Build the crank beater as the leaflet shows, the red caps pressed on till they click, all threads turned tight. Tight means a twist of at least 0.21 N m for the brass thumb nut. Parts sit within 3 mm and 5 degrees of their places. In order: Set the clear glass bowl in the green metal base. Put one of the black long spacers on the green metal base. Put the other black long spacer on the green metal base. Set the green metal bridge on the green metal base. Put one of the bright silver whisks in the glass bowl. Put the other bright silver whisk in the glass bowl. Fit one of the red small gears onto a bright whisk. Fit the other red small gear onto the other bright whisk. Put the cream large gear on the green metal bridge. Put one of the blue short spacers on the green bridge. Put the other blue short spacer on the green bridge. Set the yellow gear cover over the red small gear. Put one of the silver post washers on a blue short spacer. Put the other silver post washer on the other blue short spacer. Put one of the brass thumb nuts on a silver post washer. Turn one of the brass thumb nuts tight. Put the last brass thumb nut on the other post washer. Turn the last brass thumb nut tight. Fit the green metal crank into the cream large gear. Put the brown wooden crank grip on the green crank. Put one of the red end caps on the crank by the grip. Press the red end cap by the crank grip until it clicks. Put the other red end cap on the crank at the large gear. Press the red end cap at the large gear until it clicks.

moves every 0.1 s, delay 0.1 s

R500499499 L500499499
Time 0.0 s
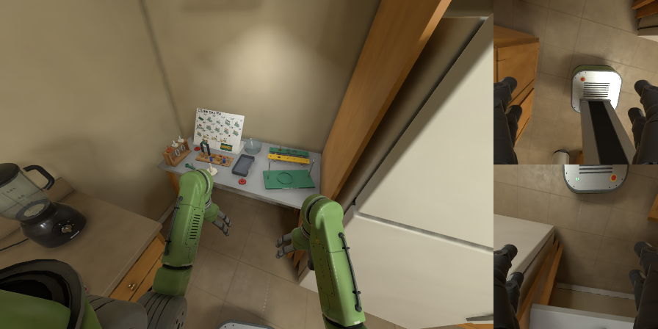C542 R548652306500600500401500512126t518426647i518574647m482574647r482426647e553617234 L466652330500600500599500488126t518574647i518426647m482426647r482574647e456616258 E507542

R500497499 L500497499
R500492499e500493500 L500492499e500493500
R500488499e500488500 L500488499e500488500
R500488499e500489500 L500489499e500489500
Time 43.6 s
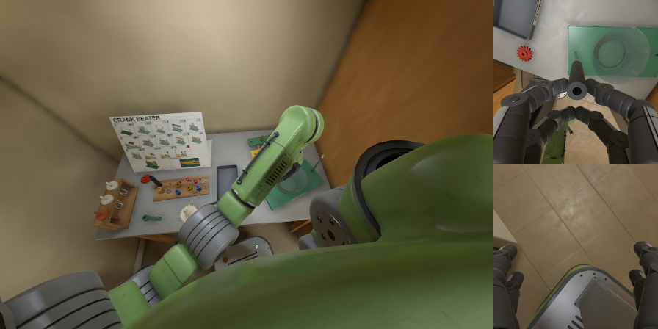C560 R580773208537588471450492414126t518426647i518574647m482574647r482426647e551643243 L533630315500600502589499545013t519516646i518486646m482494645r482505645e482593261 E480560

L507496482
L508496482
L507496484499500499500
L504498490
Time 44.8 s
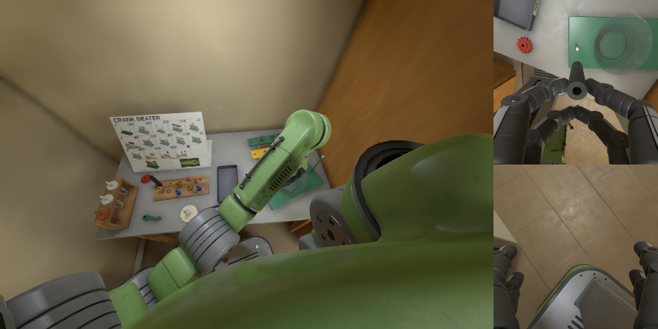C560 R580773208537588471450492414126t518426647i518574647m482574647r482426647e551643243 L534630312500600501589500545013t519516646i518486646m482494645r482505645e483593259 E480560

L491504516
L494501510500500500500
L497501503
L499502500
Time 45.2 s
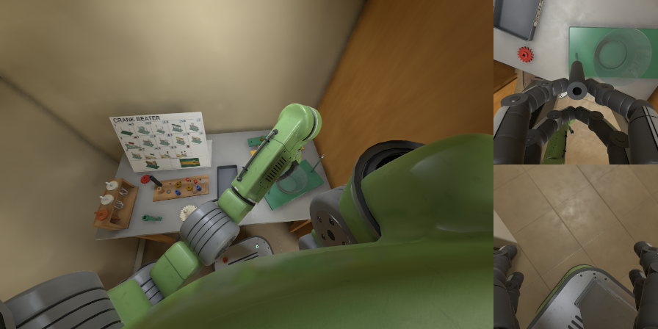C560 R580773208537588471450492414126t518426647i518574647m482574647r482426647e551643243 L532631317499600500589500545013t519516646i518486646m482494645r482505645e483593263 E480560

L499505499
L499506499
L499506499
hold
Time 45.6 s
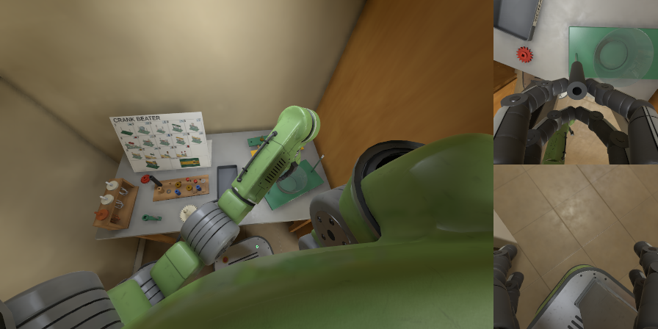C560 R580773208537588471450492414126t518426647i518574647m482574647r482426647e551643243 L532633317499600500589500546013t519516646i518486646m482494645r482505645e482594263 E480560

hold
L499500499
hold
L499501499
L499506499e499499499
L499511499
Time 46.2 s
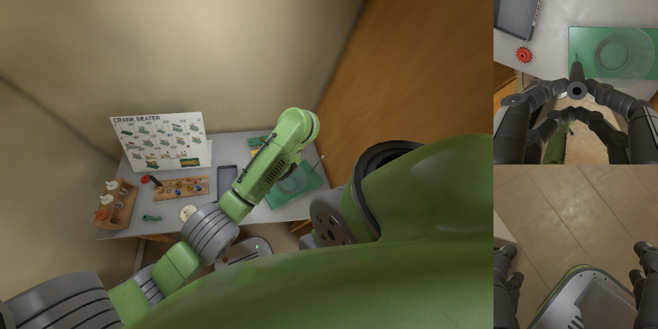C560 R580773208537588471450492414126t518426647i518574647m482574647r482426647e551643243 L532634317499600501589500545013t519516646i518486646m482494645r482505645e482595263 E480560

L499514500
L499513500
L499508500
L499503499e499498499
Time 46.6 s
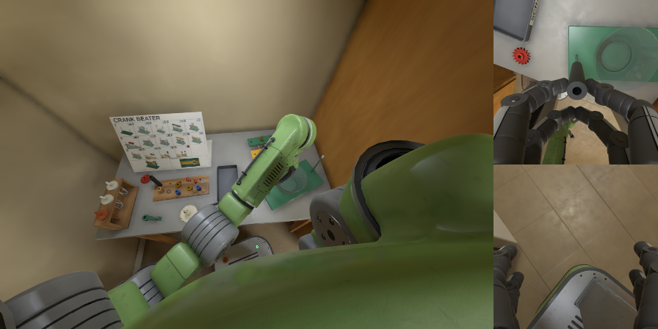C560 R580773208537588471450492414126t518426647i518574647m482574647r482426647e551643243 L532640317499600500589500545013t519516646i518486646m482494645r482505645e482597262 E480560

hold
hold
hold
L499513500
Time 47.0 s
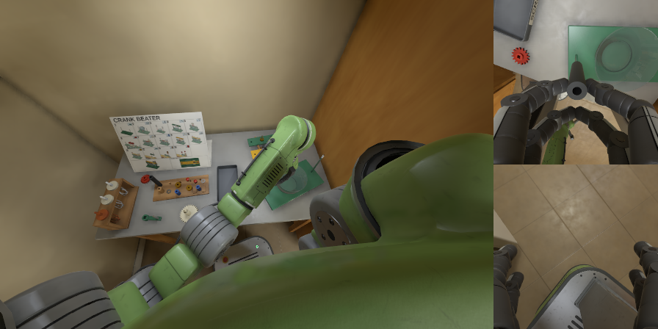C560 R580773208537588471450492414126t518426647i518574647m482574647r482426647e551643243 L532640317499600501589500545013t519516646i518486646m482494645r482505645e482597262 E480560

L499527500
L498538500
L499539500
L499542499
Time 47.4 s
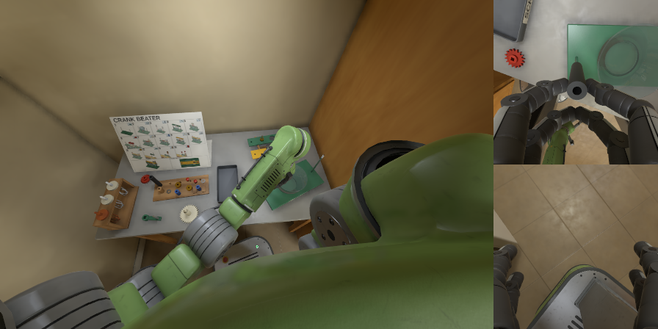C560 R580773208537588471450492414126t518426647i518574647m482574647r482426647e551643243 L532652317499600500589501545013t519516646i518486646m482494645r482505645e481603261 E480560

L499542499
L498541500
L499537500
L499528500
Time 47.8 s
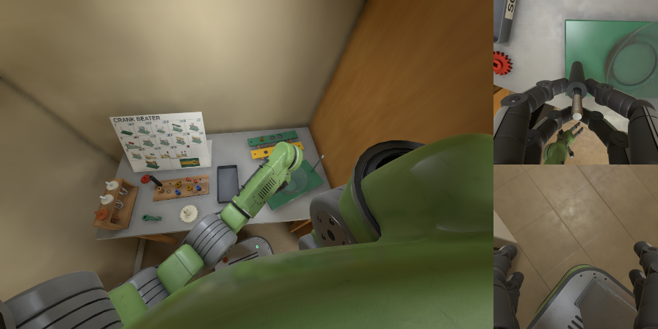C560 R580773208537588471450492414126t518426647i518574647m482574647r482426647e551643243 L532668317499600500589501545013t519516646i518486646m482494645r482505645e480612261 E480560

L499518500t500492498i500513495m500510495r500490495
L499507500t500497499i500504498m500504498r500496498
Lt500501500i500499500m500499500r500501500
Li500499500m500499500r500501500
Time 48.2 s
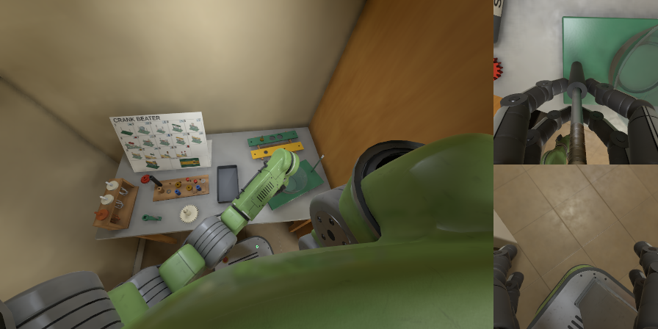C560 R580773208537588471450492414126t518426647i518574647m482574647r482426647e551643243 L532675317499600501589500545015t519516646i518485646m482494646r482506646e480615260 E480560

Lt500502500i500499500m500498500r500502500
Lt500502500i500498500m500498500r500502500
Lt500506500i500494500m500493500r500507500
Lt500507500i500493500m500487500r500514500
Lt500504500i500495500m500488501r500513501
Lt499500500m500491501
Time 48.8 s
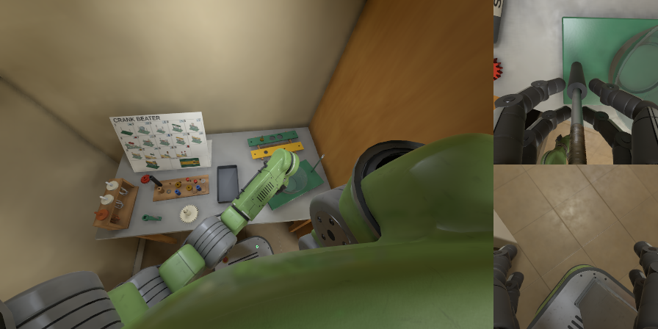C560 R580773208537588471450492414126t518426647i518574647m482574647r482426647e551643243 L532675317499600501589500545028t519523646i518479646m482486646r482514646e480615260 E480560

hold
Lt500499500
Lr500501500
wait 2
L499485499
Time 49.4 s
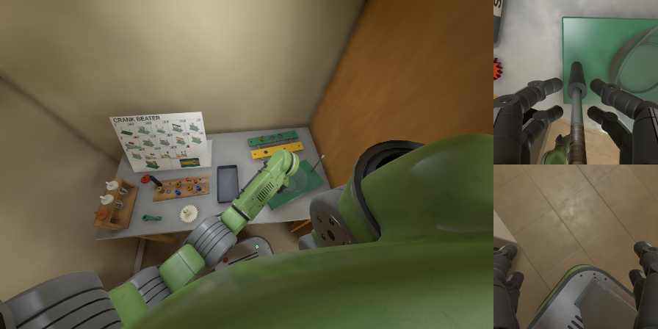C560 R580773208537588471450492414126t518426647i518574647m482574647r482426647e551643243 L532675317499600501589500545030t519523646i518477646m482477647r482523647e480615260 E480560

L499469499
L499455500
L498450499
L496449500
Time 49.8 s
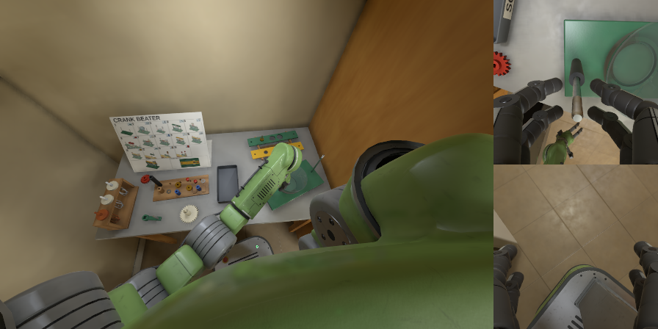C560 R580773208537588471450492414126t518426647i518574647m482574647r482426647e551643243 L532665317500600501589500545030t519523646i518477646m482477647r482523647e480611260 E480560

L491455500
L480469502
L469484503
L456498503
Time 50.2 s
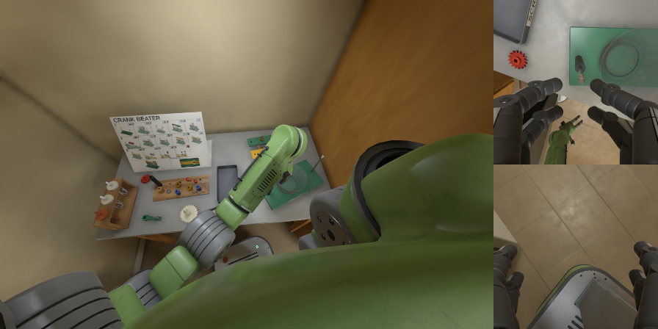C560 R580773208537588471450492414126t518426647i518574647m482574647r482426647e551643243 L528647318500600501589499545030t519523646i518477646m482477647r482523647e479603260 E480560

L448505504
L444509505
L444509505e476510489
L445509505e478514490
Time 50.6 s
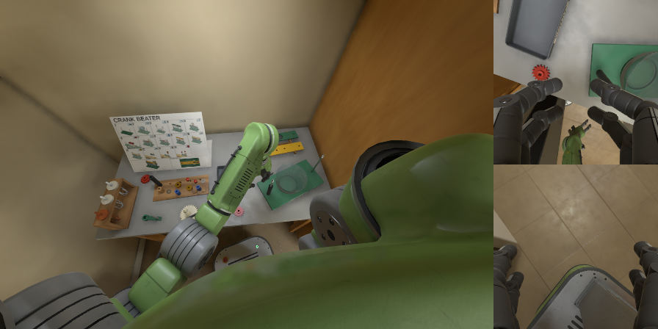C560 R580773208537588471450492414126t518426647i518574647m482574647r482426647e551643243 L509648320500600501589499546030t519523646i518477646m482477647r482523647e469604256 E480560

L444509505e480512491
L444509505e481508491
L444509505e483509493
L444509505
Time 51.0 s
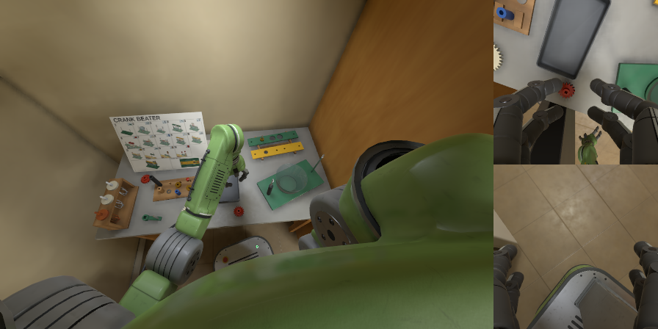C560 R580773208537588471450492414126t518426647i518574647m482574647r482426647e551643243 L486651322500600501589500546030t519523646i518477646m482477647r482523647e460609252 E480560

L445509505
L445510505
L445509505
L445509505
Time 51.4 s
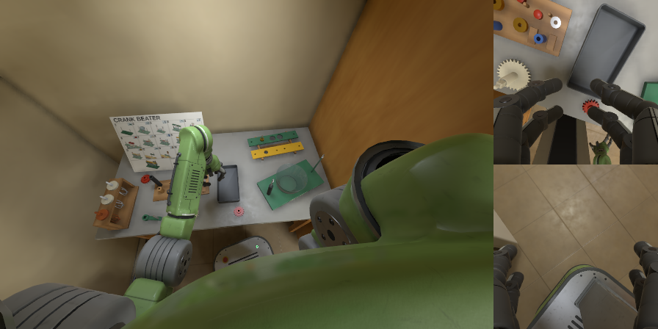C560 R580773208537588471450492414126t518426647i518574647m482574647r482426647e551643243 L464655324500600501589500545030t519523646i518477646m482477647r482523647e454611250 E480560

L444509505
L445509505
L445508505500499501500
L445509505
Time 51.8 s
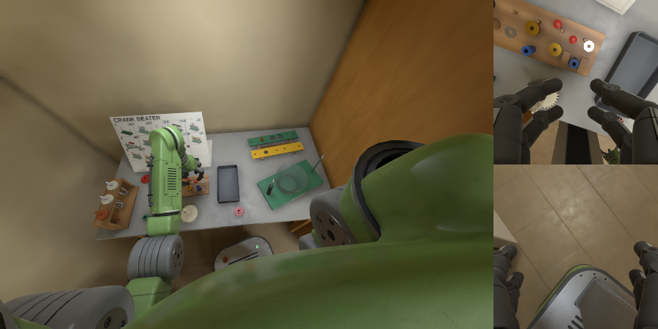C560 R580773208537588471450492414126t518426647i518574647m482574647r482426647e551643243 L441659326500600500589500546030t519523646i518477646m482477647r482523647e449612251 E480560

L445508506
L445508505
L445508505
L446509505501500500500
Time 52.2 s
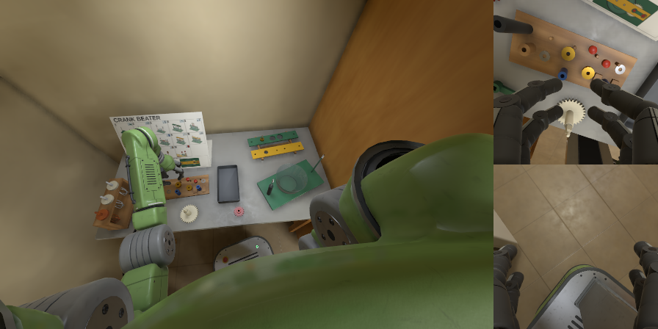C560 R580773208537588471450492414126t518426647i518574647m482574647r482426647e551643243 L418662328500600500589500546030t519523646i518477646m482477647r482523647e442612256 E480560

L447508505
L452507505
L462505504
L478502502
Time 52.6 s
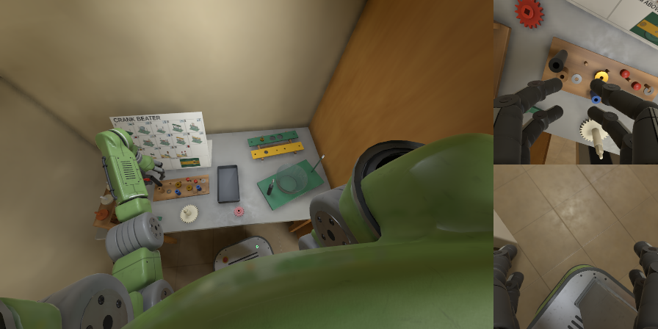C560 R581773208537588471450492414126t518426647i518574647m482574647r482426647e551643243 L397666330501600500589499546030t519523646i518477646m482477647r482523647e433611263 E480560

hold
L501499499500500501500
hold
L502501499
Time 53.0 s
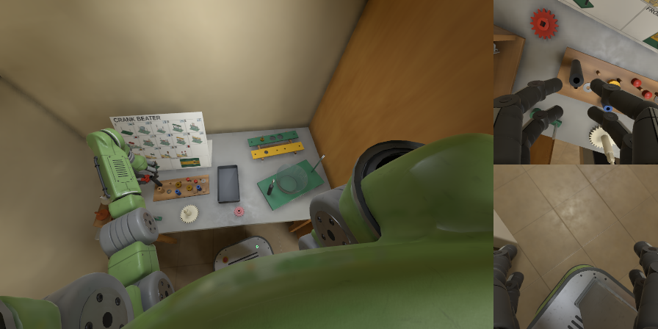C560 R581773208537588471450492414126t518426647i518574647m482574647r482426647e552643243 L391667331500600500589500546030t519523646i518477646m482477647r482523647e430610265 E480560

L502507499
L502514497
L502519497500499501500
L501520498
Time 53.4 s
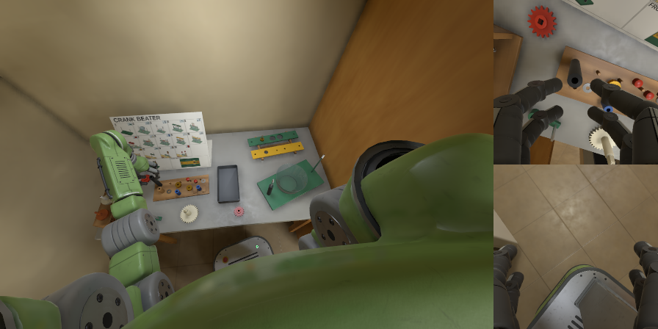C560 R581773208537588471450492414126t518426647i518574647m482574647r482426647e551643243 L392670331500600500589500546030t519523646i518477646m482477647r482523647e431611264 E480560

L501516499
L500511499500500500500
L500506500
hold
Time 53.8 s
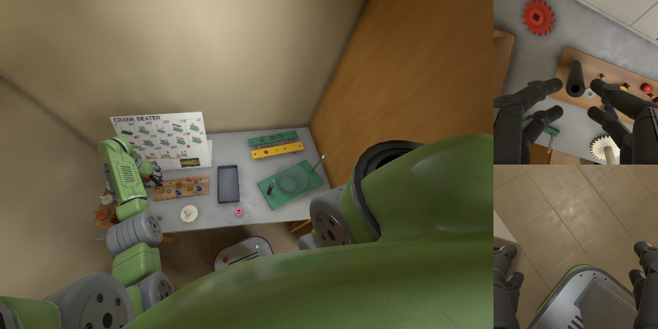C560 R581773208537588471450492414126t518426647i518574647m482574647r482426647e551643243 L392677330499600500588501547030t519523646i518477646m482477647r482523647e431614264 E480560

L501500499
Lt500498500i500502500m500503500r500497500
Lt500496500i500505500m500505500r500495500
Lt500496500m500505500r500495500
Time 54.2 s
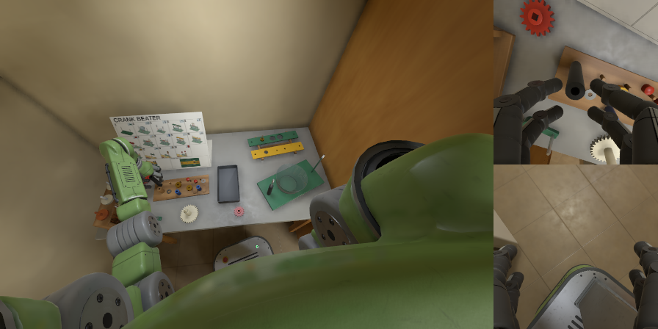C560 R581773208537588471450492414126t518426647i518574647m482574647r482426647e551643243 L392677330499600500588501547029t519523646i518477646m482478647r482522647e431615264 E480560

Lt500496500i500505500m500505500r500495500
Lt500496500i500505500m500505500r500495500
Lt500496500i500505500m500505500r500495500
Lt500496500i500505500m500505500r500495500
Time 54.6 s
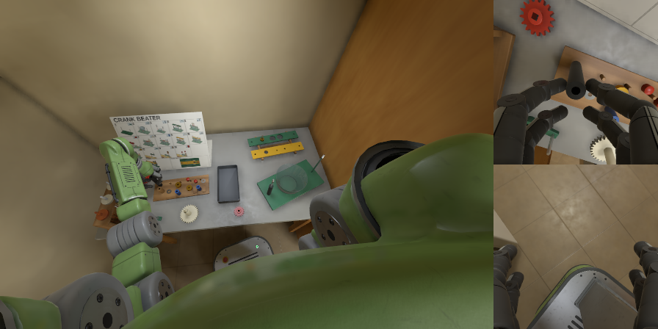C560 R581773208537588471450492414126t518426647i518574647m482574647r482426647e551643243 L392677330499600500588501547018t519517646i518483647m482484647r482516647e431615264 E480560

Lt500501500i500499500m500505500r500495500
Lm500505500r500495500
Lm500505500r500495500
Lm500505500r500495500
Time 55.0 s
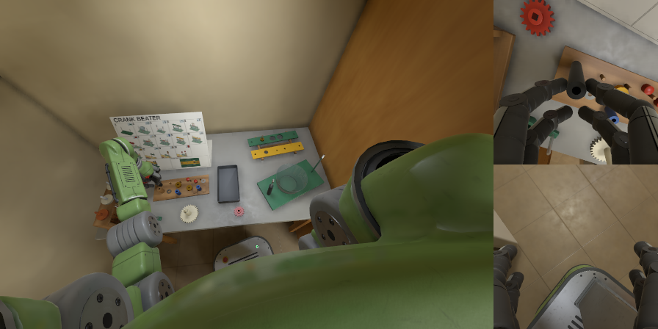C560 R581773208537588471450492414126t518426647i518574647m482574647r482426647e551643243 L392677330499600500588501547018t519517647i518483647m482490647r482510647e431615264 E480560

Lt500498500i500504499m500503499r500497499
Lt500493498i500510497m500508496r500492496
Lt500496500i500505500m500503500r500497500
Lt500497499i500504498m500505498r500495498
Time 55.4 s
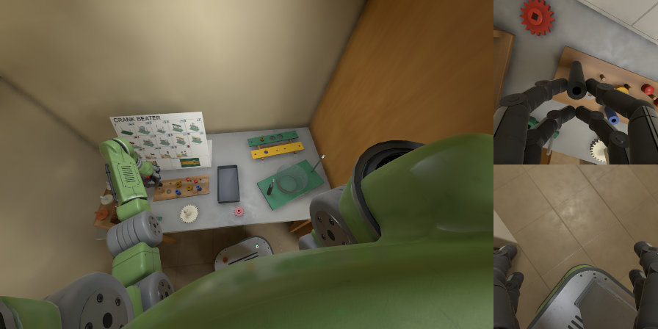C560 R581773208537588471450492414126t518426647i518574647m482574647r482426647e551643243 L392677330499600500588501547015t519516646i518485646m482494646r482506646e431615264 E480560

Lt500493497i500511496m500511495r500489495
Lt500489495i500517492m500517491r500483491
Li500516493
L500497500t500489496i500517493m500517492r500483492
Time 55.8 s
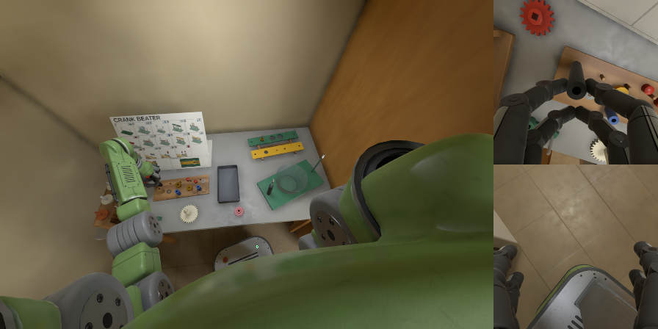C560 R581773208537588471450492414126t518426647i518574647m482574647r482426647e551643243 L392677330499600500588501547014t519515646i518486646m482494646r482506646e431615264 E480560

L500489500
L502480500
L510479499500499500500
L521483499500498500500
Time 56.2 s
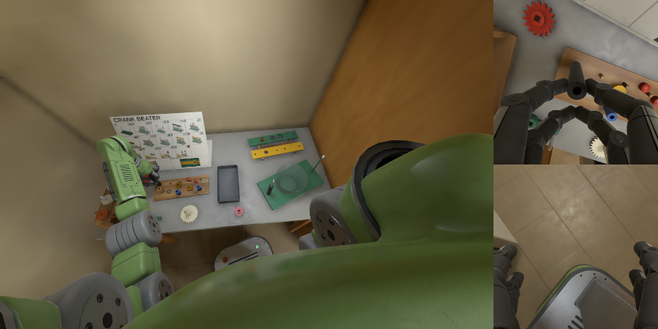C560 R581773208537588471450492414126t518426647i518574647m482574647r482426647e551643243 L392673330499600500588501547013t519515646i518486646m482495646r482505646e431613264 E480560

L535488499500497500500
L546489499500495500500
L552490498500494500500
L551490497500494499500
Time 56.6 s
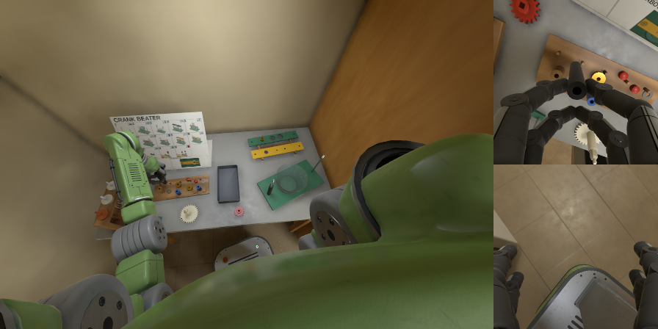C560 R581773208537588471450492414126t518426647i518574647m482574647r482426647e551643243 L405668330499600500586501551013t519515646i518486646m482495646r482505646e437613260 E480560

L544492496499495499500
L536493496499496499500
L520496497
hold
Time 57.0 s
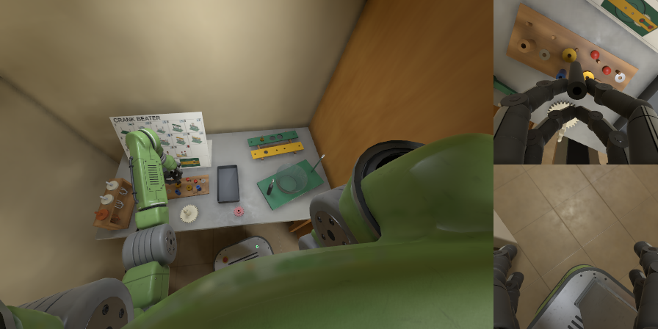C560 R580773208537588471450492414126t518426647i518574647m482574647r482426647e551643243 L423664329499600500582501557013t519515646i518486646m482495646r482505646e444614256 E480560

L501500500
L500500500
hold
hold
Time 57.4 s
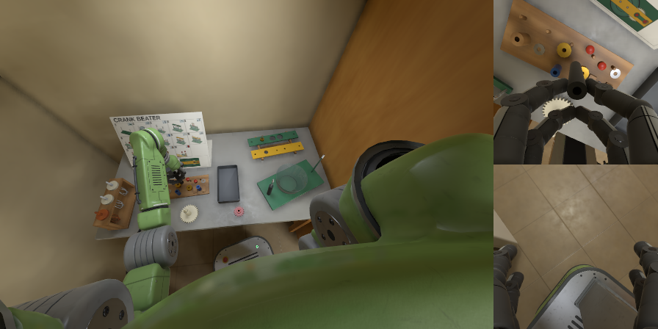C560 R580773208537588471450492414126t518426647i518574647m482574647r482426647e551643243 L425664329500600500582501557013t519515646i518486646m482495646r482505646e445614255 E480560

hold
L501499499
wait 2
L500500500
hold
B501499496
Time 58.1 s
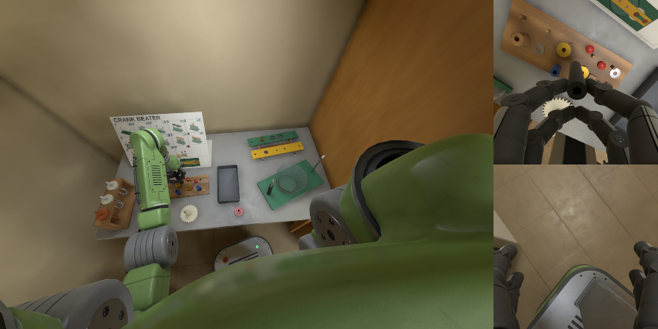C560 R580773208537588471450492414126t518426647i518574647m482574647r482426647e551643243 L425664329500600500582500557013t519515646i518486646m482495646r482505646e444614256 E480560

B505494486
B511487471
B518480456
B523473443
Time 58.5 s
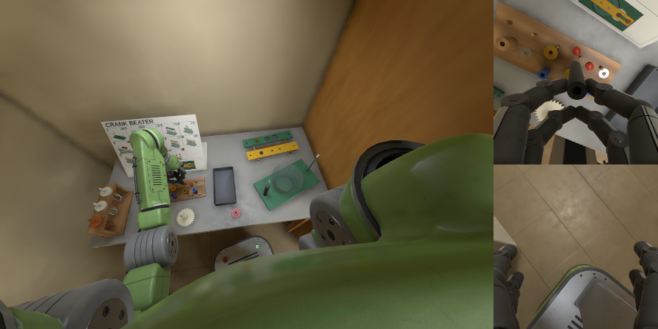C560 R581773210537588471450493413126t518426647i518574647m482574647r482426647e552643245 L426664330500600500582500557013t519515646i518486646m482495646r482505646e445614256 E480560

B526468432
Lt500489495i500515494 B528465426
B529464423
B528465424
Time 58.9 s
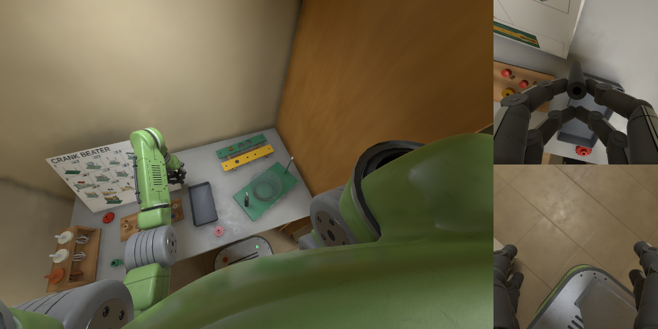C560 R581773208537588470450492414126t518426647i518574647m482574647r482426647e550643242 L426664329500600499582501557013t519515646i518486646m482495646r482505646e443614251 E480560

B526467428
B524470436
B520475447
B515482460
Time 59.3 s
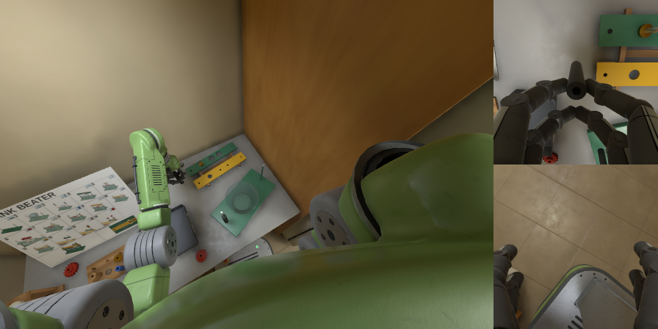C560 R580773208537588470450492414126t518426647i518574647m482574647r482426647e550643242 L425664328500600499582501557013t519515646i518486646m482495646r482505646e443614252 E480560

L499499498501500500500 B509490475
L498499496
hold
hold
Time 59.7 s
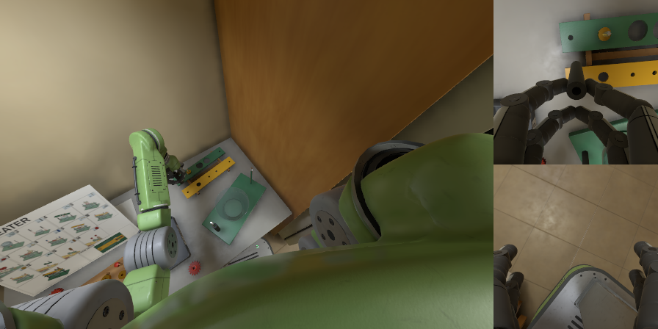C560 R580773207537588470450492414126t518426647i518574647m482574647r482426647e550643241 L425664328499600500582501557013t519515646i518486646m482495646r482505646e444614254 E480560

hold
hold
hold
hold
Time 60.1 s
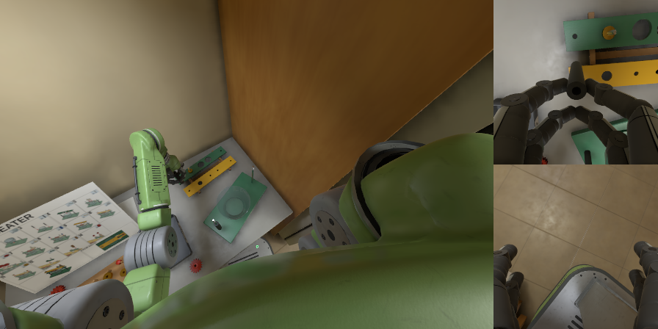C560 R581773209537588471450492414126t518426647i518574647m482574647r482426647e552643244 L425664329500600500582500557013t519515646i518486646m482495646r482505646e445614256 E480560

hold
hold
hold
L513494499500499500500
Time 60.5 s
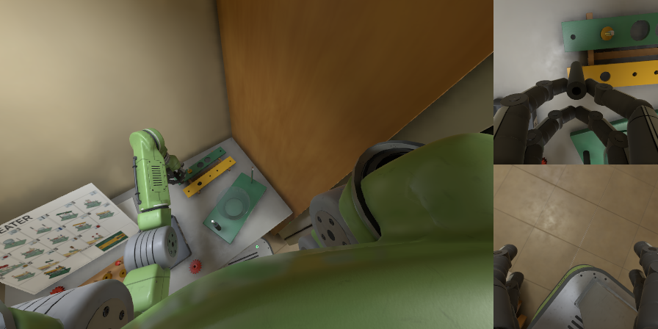C560 R580773208537588471450492414126t518426647i518574647m482574647r482426647e551643243 L425664329499600500582500557013t519515646i518486646m482495646r482505646e444614255 E480560

L528488500500497500500
L541482500500495500500
L547479500500495500500
L550478500500494499500
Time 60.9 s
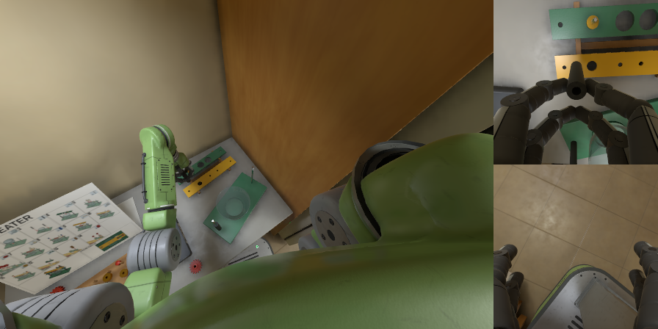C560 R580773208537588471450492414126t518426647i518574647m482574647r482426647e551643243 L437659329499600500579500561013t519515646i518486646m482495646r482505646e447613254 E480560

L551477500500494499500
L550478499500494499500
L550478500500495499500
L550478500500494499500
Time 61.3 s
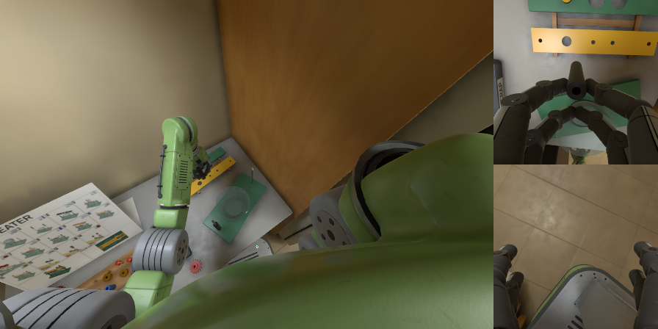C560 R580773208537588471450492414126t518426647i518574647m482574647r482426647e551643243 L458650329500600501574500567013t519515646i518486646m482495646r482505646e453610255 E480560

L550477500500494499500
L550477500500494499500
L550478500500495499500
L550478500501495499500
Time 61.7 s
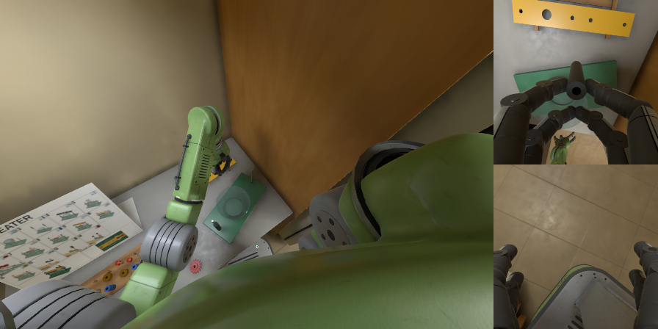C560 R580773208537588471450492414126t518426647i518574647m482574647r482426647e551643243 L478641329500600501568499573013t519515646i518486646m482495646r482505646e459605258 E480560

L550478500501495499500
L550477500500494499500
L549478499500494499500
L548480499500494499500
